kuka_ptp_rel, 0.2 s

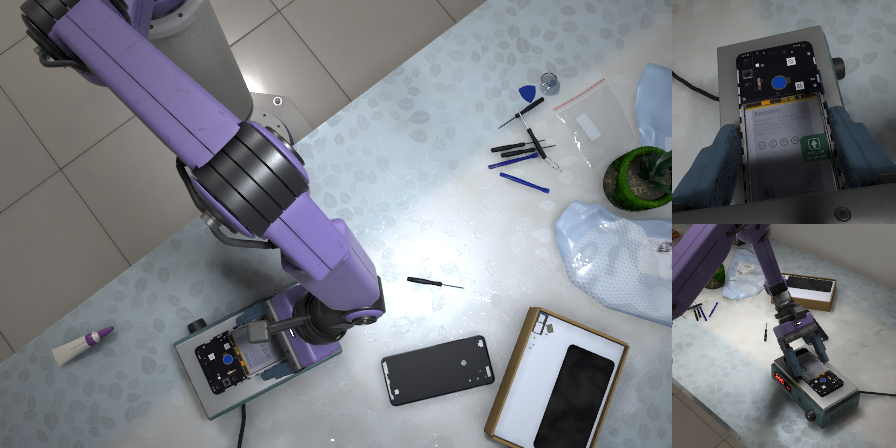R joints 44 -52 60 99 -53 54 -25, 453 -181 97, -13 -67 -73, -98 20 -1, 72. Camera 460 -54 900, -9 7 -99, 61 79 0

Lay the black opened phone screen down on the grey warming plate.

PTP_REL {A1 -0.01, A2 0.02, A3 0.55, A4 -0.16, A5 -0.24, A6 -0.23, A7 0.39}
GRIP(63.0)
